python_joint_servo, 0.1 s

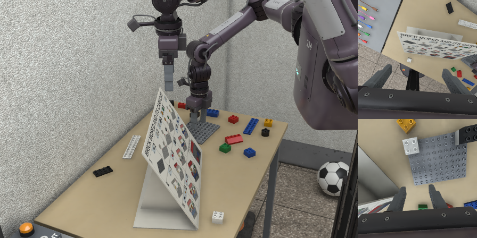R joints 83 76 -112 102 -62 -8 -29, 392 -401 86, 1 0 -100, -59 -81 0, 49. L joints 152 -4 -138 90 -35 62 -172, 482 -11 446, 0 0 -100, 0 -100 0, 110. Torso joints 875. Base. Camera 442 1041 902, 2 -87 -48, -100 -1 -1
right.servo_j([1.442, 1.321, -1.947, 1.781, -1.078, -0.141, -0.505])
right.gripper.move(0.049)
left.servo_j([2.660, -0.064, -2.408, 1.573, -0.610, 1.082, -3.003])
left.gripper.move(0.110)
torso.move(0.875)
base.move(0.000, 0.000, 0.000)

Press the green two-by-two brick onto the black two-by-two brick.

right.servo_j([1.392, 1.387, -1.951, 1.949, -1.059, -0.230, -0.377])
left.servo_j([2.658, -0.066, -2.409, 1.570, -0.609, 1.082, -3.003])
